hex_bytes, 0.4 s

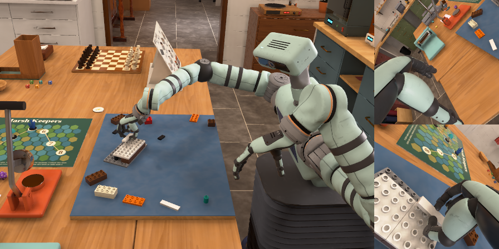R -201 714 1130, 0 100 -4, -93 2 36, 5, tips 15 26 90, 16 49 91, 6 38 53. L 173 472 621, 0 100 0, 100 0 4, 81, tips 13 10 103, 18 -89 104, 3 -90 105. Base. Camera 775, 2 50 87, 100 -3 0

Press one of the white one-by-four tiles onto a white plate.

7EB81083F6EF72A866FFF800800800800800800800800800800800800800800800000800800800800800800800800800800800800
